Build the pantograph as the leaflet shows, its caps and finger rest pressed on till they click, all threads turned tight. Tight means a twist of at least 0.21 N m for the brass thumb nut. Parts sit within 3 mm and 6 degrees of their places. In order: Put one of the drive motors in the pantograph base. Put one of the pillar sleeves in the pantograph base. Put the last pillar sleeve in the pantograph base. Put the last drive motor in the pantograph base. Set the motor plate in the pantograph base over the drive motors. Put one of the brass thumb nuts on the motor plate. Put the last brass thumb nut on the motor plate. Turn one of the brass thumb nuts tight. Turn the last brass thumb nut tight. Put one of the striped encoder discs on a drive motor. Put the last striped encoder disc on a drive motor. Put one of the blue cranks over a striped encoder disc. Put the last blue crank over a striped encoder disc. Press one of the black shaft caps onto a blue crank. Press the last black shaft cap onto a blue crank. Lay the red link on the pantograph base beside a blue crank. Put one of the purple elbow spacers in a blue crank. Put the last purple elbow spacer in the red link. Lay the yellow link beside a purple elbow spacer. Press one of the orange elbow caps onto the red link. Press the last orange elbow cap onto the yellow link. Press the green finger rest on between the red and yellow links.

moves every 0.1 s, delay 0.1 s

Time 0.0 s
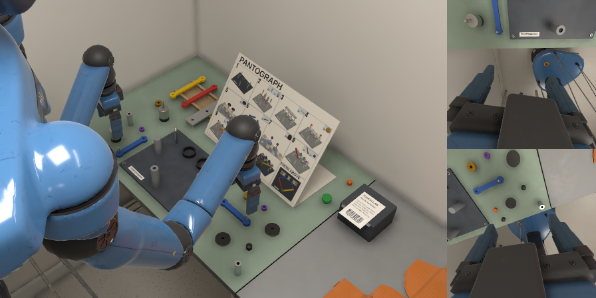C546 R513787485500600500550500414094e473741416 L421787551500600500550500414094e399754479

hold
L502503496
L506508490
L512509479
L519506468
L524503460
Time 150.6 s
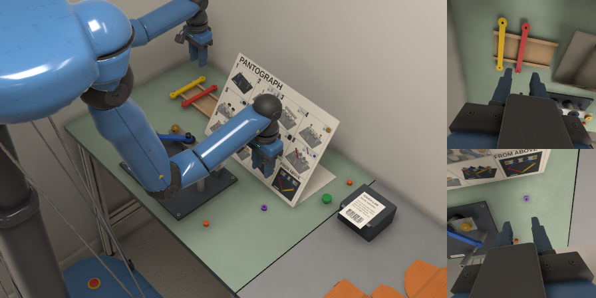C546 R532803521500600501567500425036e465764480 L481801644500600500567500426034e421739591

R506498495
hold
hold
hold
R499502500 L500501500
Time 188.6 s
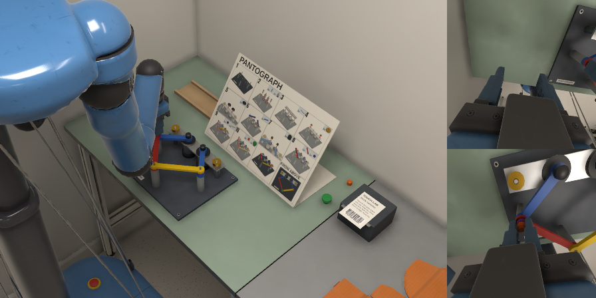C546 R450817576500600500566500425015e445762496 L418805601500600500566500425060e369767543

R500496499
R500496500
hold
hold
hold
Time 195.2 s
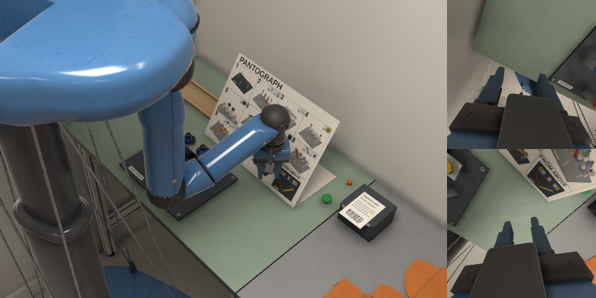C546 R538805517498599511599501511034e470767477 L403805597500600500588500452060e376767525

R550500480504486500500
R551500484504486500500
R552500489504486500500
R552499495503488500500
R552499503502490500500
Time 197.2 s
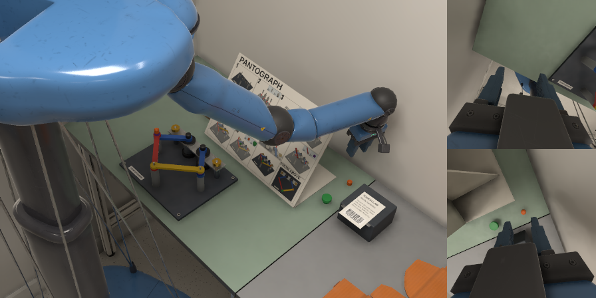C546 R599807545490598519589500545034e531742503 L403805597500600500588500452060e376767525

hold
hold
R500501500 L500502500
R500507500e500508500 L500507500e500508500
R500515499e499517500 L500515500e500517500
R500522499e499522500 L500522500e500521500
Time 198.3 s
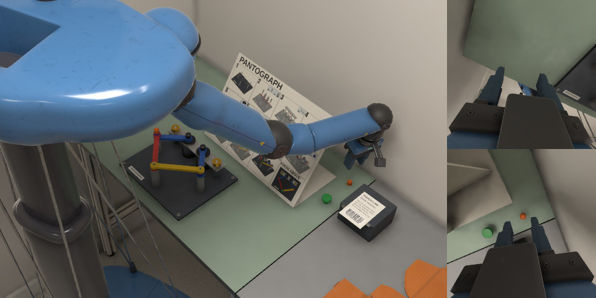C546 R599822545490598519589500545034e532757503 L404821597500600500588500452060e376782525

R500519500e500520500 L500518499e500520500
R500516500e499521500 L500516500e500520501
R500510500e499518499 L500510500e501517502
hold
hold
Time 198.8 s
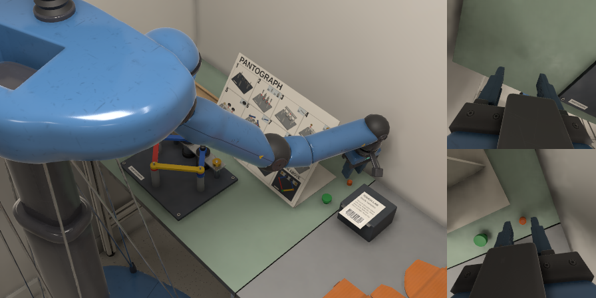C546 R599831545490598519589500545034e531766503 L404829597500600500588500452060e376792525

hold
hold
hold
R500506500
R500512500
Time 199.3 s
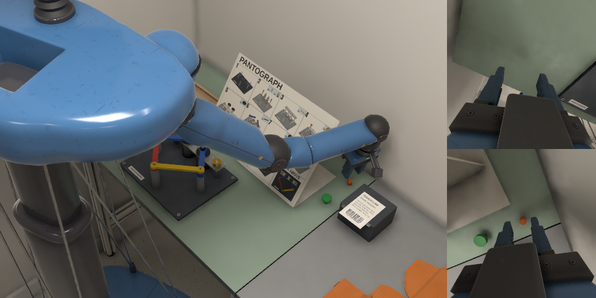C546 R599831545491598519589500545034e532765503 L404829597500600500588500452060e376791525

R500518501
R500521501
R499518500
R499512500
R500505500
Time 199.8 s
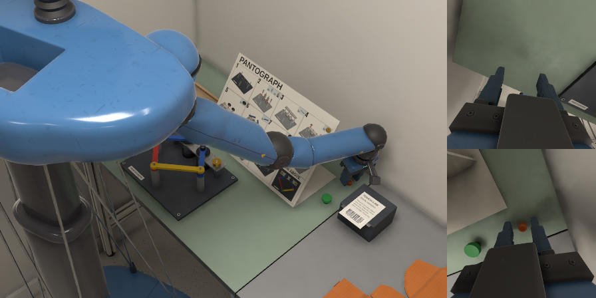C546 R599840545490598519589500545034e534763504 L404829597500600500588500452060e376791525

hold
hold
R500500500500500500466
hold
hold
hold
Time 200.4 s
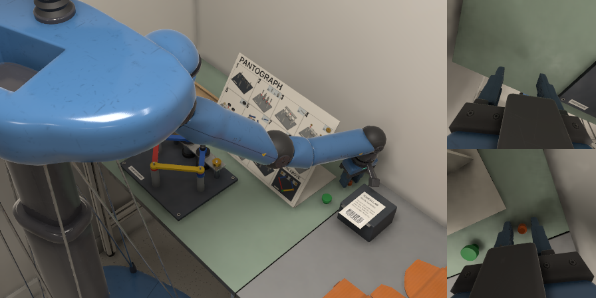C546 R599841545490598519589500545030e534763504 L404829597500600500588500452060e376791525

hold
hold
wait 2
R500498500 L500498500
R500492500e499492500 L500492500e500492500
R500484500e500483500 L500484500e500483500
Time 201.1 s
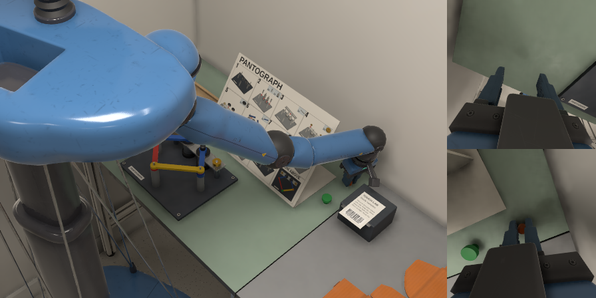C546 R599841545490598519589500545015e534762504 L404828597500600500588500452060e376790525

R500477500e499480500 L500478500e500479500
R499474499e497482499 L500475500e501480501
R499475500e498482499 L500475500e500480501
R500480500e500480500 L500480500e500480500
R500482500e500480500 L500482500e500480500
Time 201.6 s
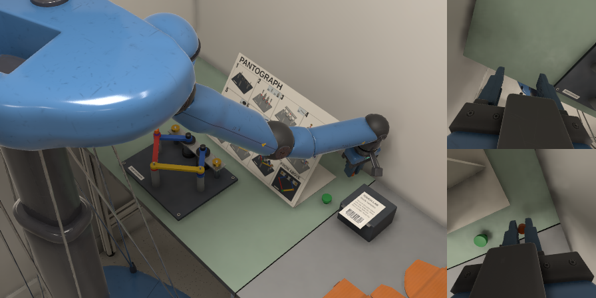C546 R599827545491598519589500545015e533751504 L404814597500600500588500452060e377779526

R500481500e500480500 L500481500e500480499
R500480500e500480500 L499480500e500480500
R500482500e500480500 L499482500e500480499
R500487500e502479501 L500488500e499481498
Re501488501
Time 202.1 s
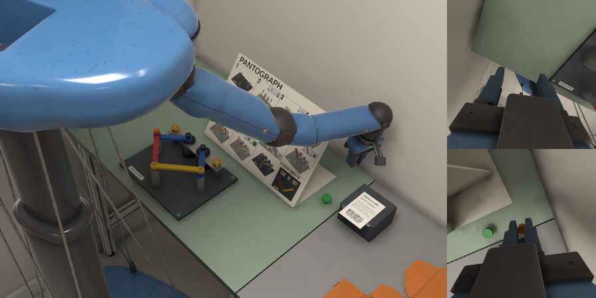C546 R599818546490598519589500545015e534740504 L403805597500600500588500452060e376768525

hold
hold
R500499500
hold
R500499497
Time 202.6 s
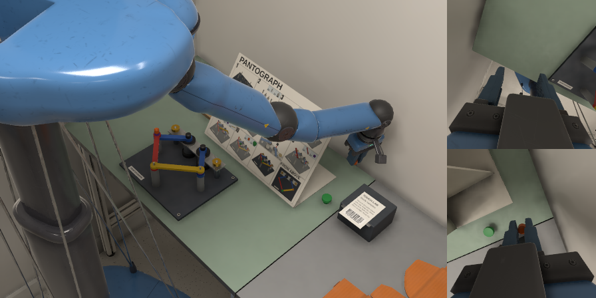C546 R599817546490598519589500545015e534739504 L404805597500600500588500452060e376767525

R501498492
R500496484
R497494472
R490493463500501500500 L500499499
R478493460
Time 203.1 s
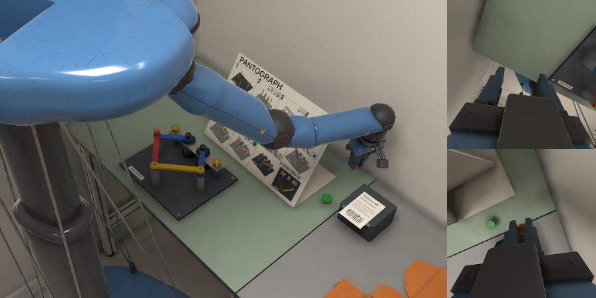C546 R598815536491598519589500545015e528747497 L404805597500600500588500452060e376767525

R468494460499501500500
R463496462499502500500
R461496465500502501500
R459496469500503501500
R457496474500504501500
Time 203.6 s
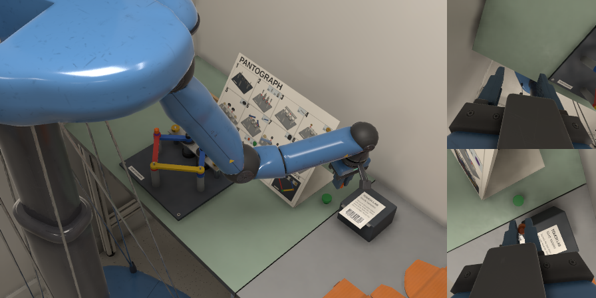C546 R580812515492598519591499541015e504762485 L404805597500600500588500452060e376767525

R453497484500506501500
R450497496500509501500
R449496509499511501500
R451496518500512500500
R454498525500512500500
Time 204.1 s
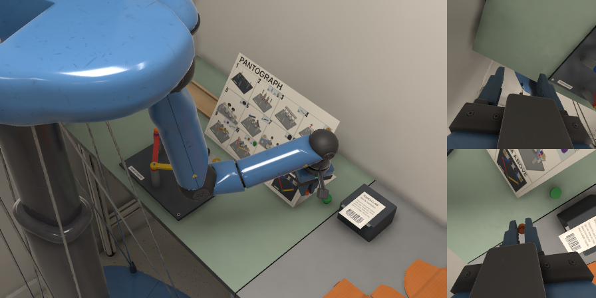C546 R554810513495598520597500526015e478767480 L404805597500600500588500452060e376767525

R456498528500512501500
R456498527501513501500
R456498526501513501500
R454497524501512501500
R453497522501512500500
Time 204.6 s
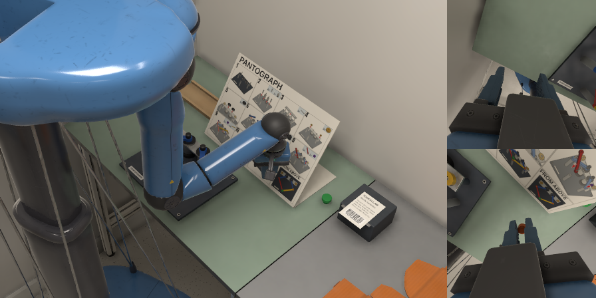C546 R529809527500598520600500502015e462767471 L404805597500600500588500452060e376767525

R452498519501512500500
R451498516501511501500
R451498512501511501500
R454499508501510501500
R463499506501507501500
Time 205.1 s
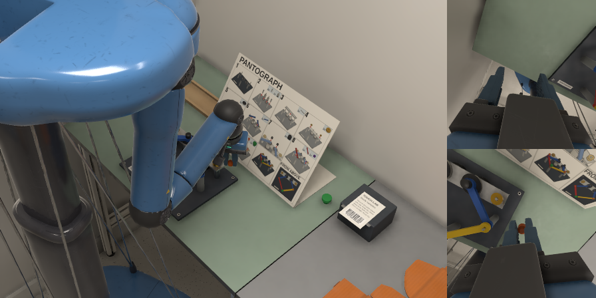C546 R502807536505598520598499480015e460763454 L404805597500600500588500452060e376767525

R473500504500505501500
R479500504500504501500
R482501504500504500500
R483503503500504500500
R486505502
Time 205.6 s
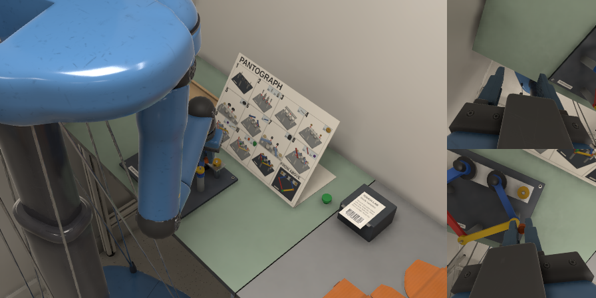C546 R488808538507598520596500470015e467763449 L404805597500600500588500452060e376767525

R492508501500501500500
R497509500
R499505500
hold
hold
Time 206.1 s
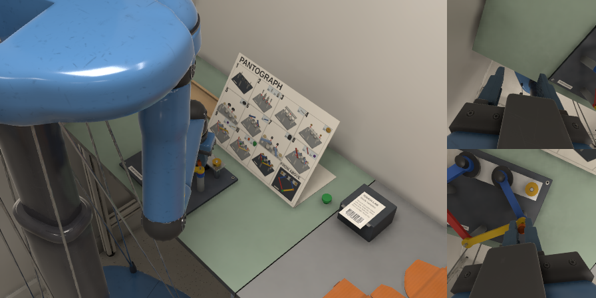C546 R485811538507598520595500469015e468762448 L404805597500600500588500452060e376767525

R500503499
R500506499
R500506499
R500505500
R500506500
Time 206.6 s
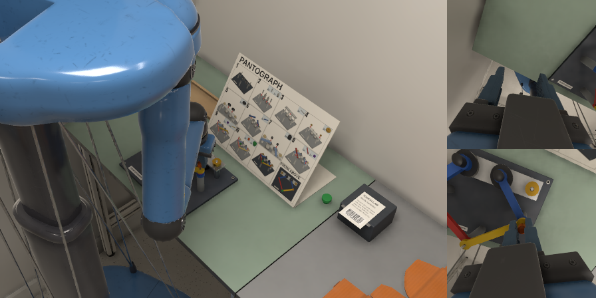C546 R485813538507598520595500469015e468762448 L404805597500600500588500452060e376767525

R500506500
R500506500
R500507500
R500507500
R500509499
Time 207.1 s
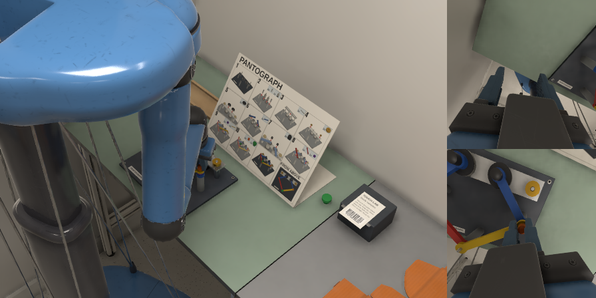C546 R485816538507598520595500469015e468762448 L404805597500600500588500452060e376767525

R500509500
hold
R500504500
R500501500
R500498500
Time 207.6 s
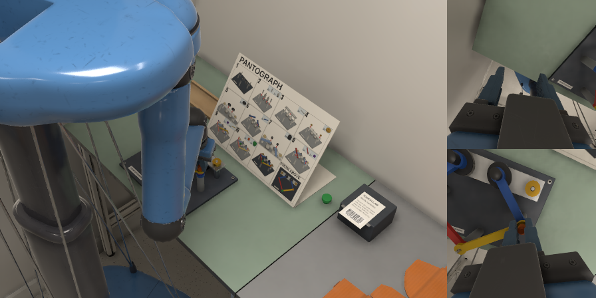C546 R485817538507598520595500469015e468762448 L404805597500600500588500452060e376767525

R500495500
hold
hold
hold
R500501499
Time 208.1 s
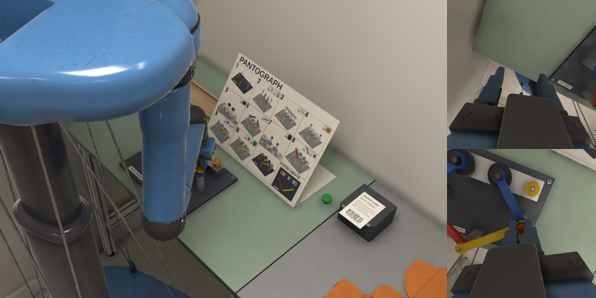C546 R485816538507598519595499469015e468762448 L404805597500600500588500452060e376767525

R500504499501500501513
hold
R500501500500500500500
hold
hold
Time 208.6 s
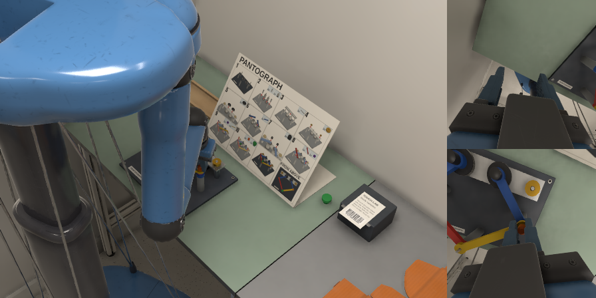C546 R485817538506598520595500469026e467762448 L404805597500600500588500452060e376767525

hold
R500499500
R500494500
R502487500
R513482498500496500500
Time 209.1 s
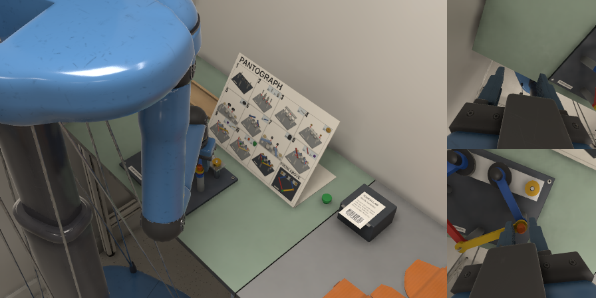C546 R486814538506598520595500469028e467762448 L404805597500600500588500452060e376767525

R527482496500492500520
R540490493500489500500
R548499491500486500500
R551503490499485499500
R551504487499485499500
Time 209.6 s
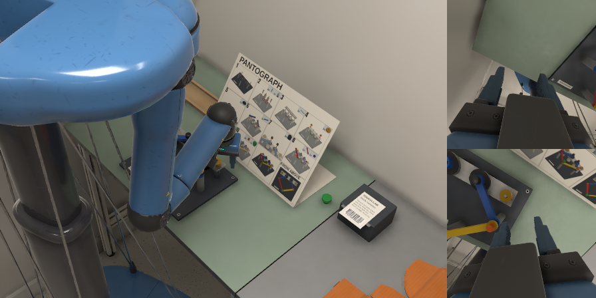C546 R510810533501598521600501494048e458764459 L403805597500600500588500452060e376767525

R549506483500484499500
R548507479500483499500
R546507475499483499500
R544507473499482499500
R543508471499482499500
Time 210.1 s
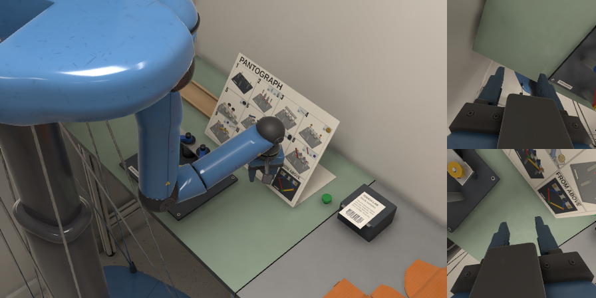C546 R534813522495598521597500524048e466767475 L404805597500600500588500452060e376767525

R542509471499482500500
R544511473499481500500
R545512478499481499500
R547514489499483499500
R547515500499485499500
